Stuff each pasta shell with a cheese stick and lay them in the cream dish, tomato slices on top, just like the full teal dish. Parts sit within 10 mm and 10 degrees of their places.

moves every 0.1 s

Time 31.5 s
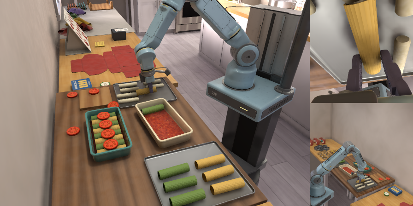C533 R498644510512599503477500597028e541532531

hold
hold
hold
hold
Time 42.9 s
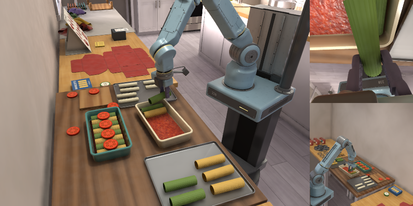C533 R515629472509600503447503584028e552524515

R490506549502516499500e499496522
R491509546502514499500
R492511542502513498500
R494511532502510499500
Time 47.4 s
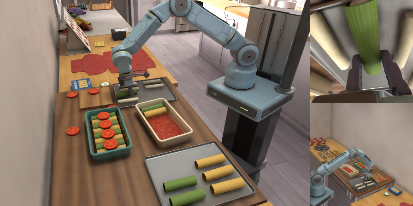C533 R475644503516599504475500597028e528547527

hold
hold
R502492500499500501500
R504483500499500502500
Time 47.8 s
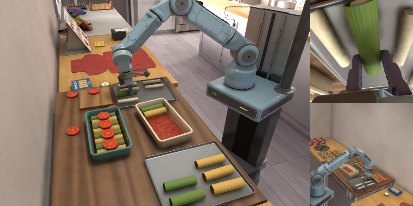C533 R475642503515599503475501597028e529546527

R507473498500499504500
R509468492502499506500
R518476479506498505500
R526490468511496503500
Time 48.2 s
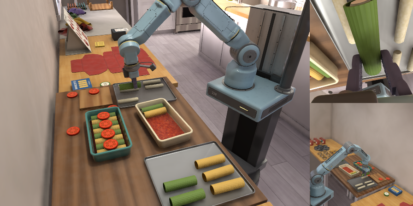C533 R482631497507599509473493596028e538536524

R529499462513496502500
R530500462513496503500
R530501463513496502500
R528501463513496502500
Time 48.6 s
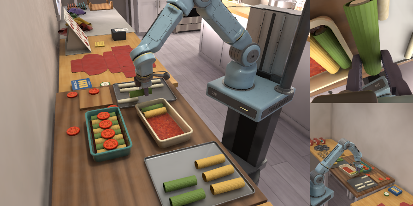C533 R495632480503596529468473591028e545533506

R529501461514496502500
R529500461513496502500e514508462
R528500464512496502500
R525500468511496501500
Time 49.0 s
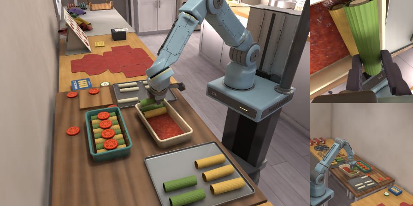C533 R507632464497588547464456582028e552536489

R519500475509497501500
R512501484506498501500
R505500493
R502499498
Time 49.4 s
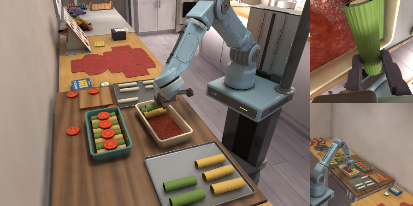C533 R512632458495584553462449577028e555538480

R500500500
hold
R500502500
R500509500
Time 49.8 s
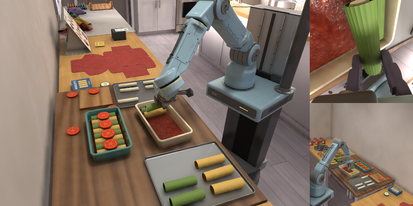C533 R512632458495585553462449577028e555539480

R501517501500499501500
R501525501
R500527500500500501500
R499521500500500501500
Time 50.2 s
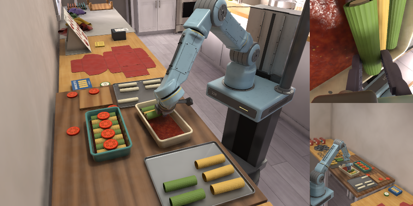C533 R512643458494584553462449577028e553543477

R500514501
R501507501
R500502500500500500504
hold
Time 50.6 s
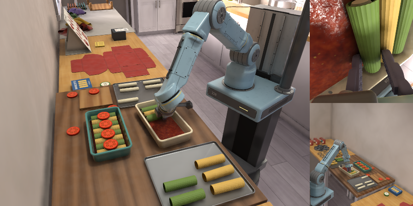C533 R512646458493584553462449577032e552545476

hold
hold
hold
R500494497
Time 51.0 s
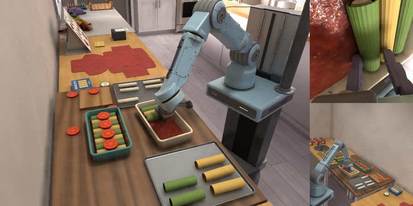C533 R512645458494584553462449577032e552545476

R501485495
R501473494
R503467492499500500508
R512472479495501500500e510485506
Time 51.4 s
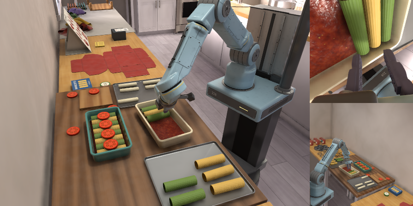C533 R513633454493585552462450578036e556540478

R524483466492502499500
R529494458490502499500
R532502454488502499500
R533505453488502499500
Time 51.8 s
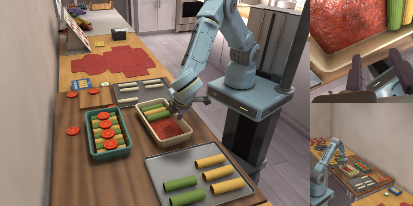C533 R527631435496593537464464586040e560538476

R533505454488502499500
R532504454488502499500
R532504454488503499500
R532505454488503499500e507507488
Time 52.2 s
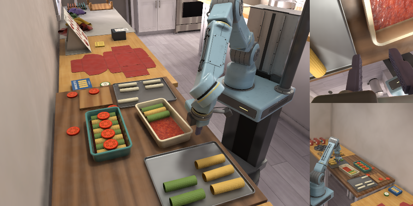C533 R541633415498598520467480592040e565540470

R533505454488502499500e507508487
R531503455488502499500e509508486
R528503459489502499500e509508486
R522503469492501500500e507507489
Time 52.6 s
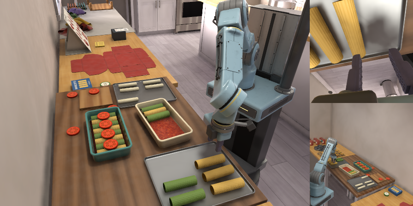C533 R554635396500600504470496595040e569543464

R515502479495501500500e505505493
R507501490e503502497
R502500497498500500500e501500500
Re500499501
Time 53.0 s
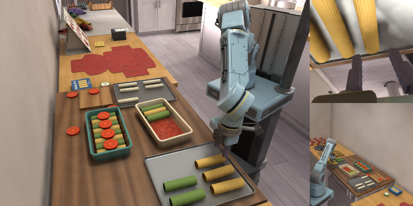C533 R557635392500600500471500596040e570545462

hold
R499501500
R497506500
R495511500
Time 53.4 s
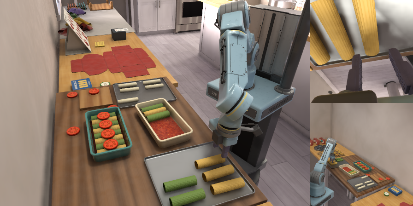C533 R556637392500600500471500596040e570545462

R495517501
R497520501
R498519501501500500500
R500514501
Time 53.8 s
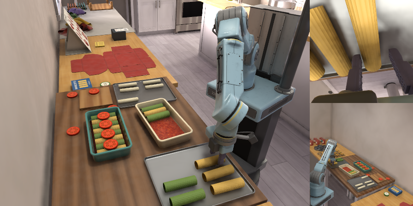C533 R555645392500600501471499596040e568549460

R500507501
R500502500
hold
R500500500500500500490
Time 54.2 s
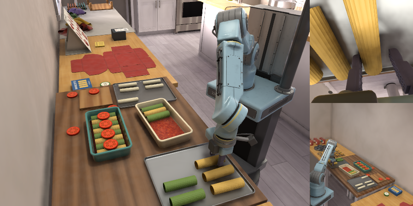C533 R555646393500600501471499596040e568550459

hold
hold
hold
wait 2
R500500500500500500497
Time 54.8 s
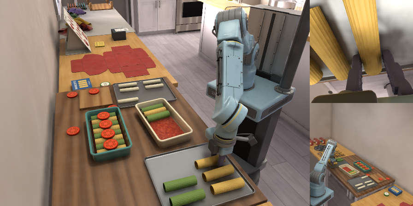C533 R555646393500600501471499596030e568550459

hold
hold
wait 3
R500491500
R500481501
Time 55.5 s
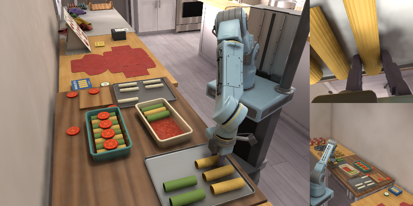C533 R555645393500600501471499596028e568549460

R499472507
R499469516500500499500
R497478533
R495490548500501498500
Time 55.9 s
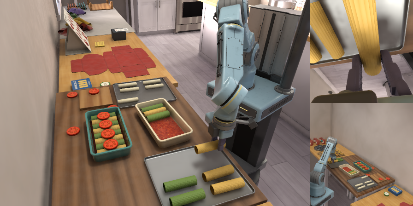C533 R555634398501600500470500596028e569539468

R495496552501501498500
R495497554501501498500
R496497554501501498500e494478535
R495497553501501498500
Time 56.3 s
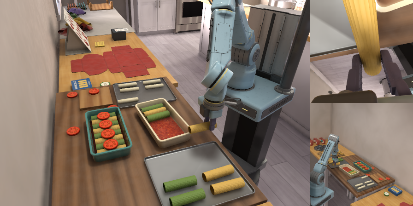C533 R552632424504600501472500596028e567528483

R495497553
R496497553501501498500
R495498553501501498500
R494499553501501498500
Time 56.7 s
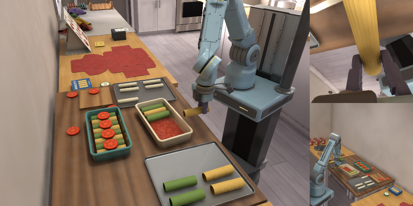C533 R550631448506600502473500596028e567519498

R495500553
R495502554501500498500
R495503553501501498500
R495503553500501498500
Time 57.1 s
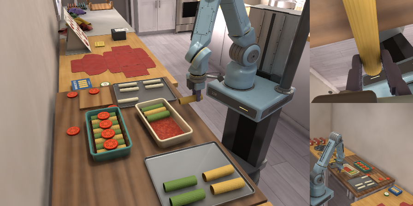C533 R547631471509600502474500597028e568515511

R496503553500501498500e500493530
R496503553501501498500e499495529
R495503552
R496504552501500499500
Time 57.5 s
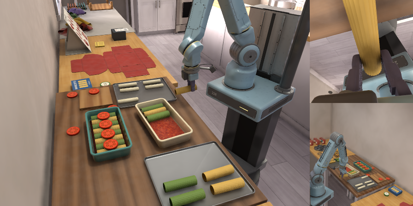C533 R545633495511599503475500597028e568512524

R496504549501501498500
R496503546501501498500
R496502535
R498501523
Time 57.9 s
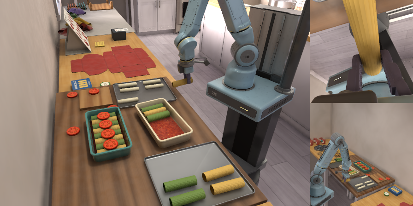C533 R544634515513599503476500597028e568511534

R499501511
hold
hold
hold
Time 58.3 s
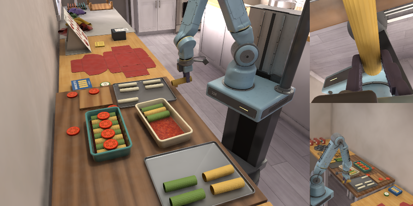C533 R543635518513599504476500597028e569511535

hold
R495498507501500495500
R489496515502500490500
R482495523503500485500
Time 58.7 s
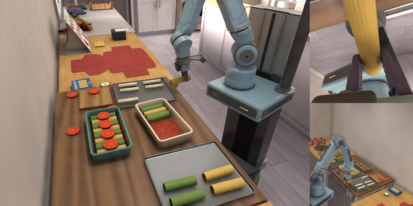C533 R541634521520598505476500597028e566513537

R479494527504500482500
R480497524504500481500
R483501516504499482500
R485505506504499485500
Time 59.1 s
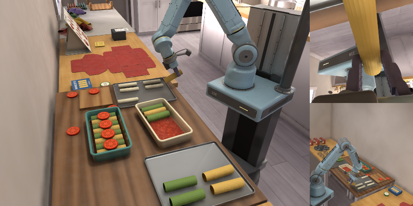C533 R532632531546588511476501597028e553521542

R486507499503500488500e472523501
R483506496502500493500e478519500
R478504495e484514498
R475503493
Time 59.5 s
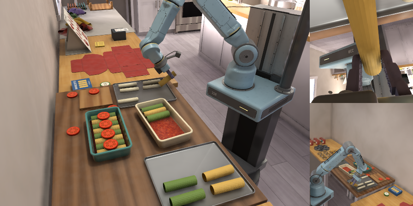C533 R526635530556582514476501597028e543529542

R476502494
R480503495
R485504496
R489503497500500501500
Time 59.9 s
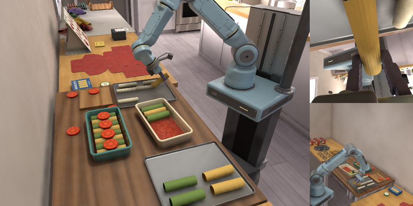C533 R515636527556582514475501597028e538534540

R492503498499500503500
R497506499498500508500
R501509500497500513500
R502510501496500516500
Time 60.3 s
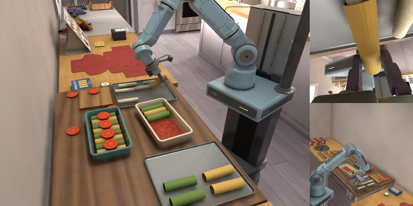C533 R514639527546588511475500597028e540532541

R500509501496500517500
R498508499496500514500
R496506499497500510500
R496503499499501506500
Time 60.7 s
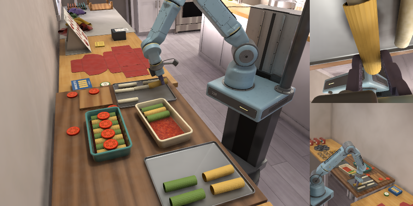C533 R513642527527596506475501597028e544528542

hold
R500500500
hold
hold
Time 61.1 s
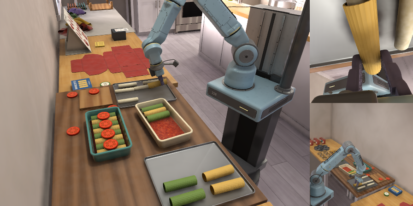C533 R513643527525597506476500597028e545528542

hold
R493500498
R484501496500499501500
R478502494499499502500
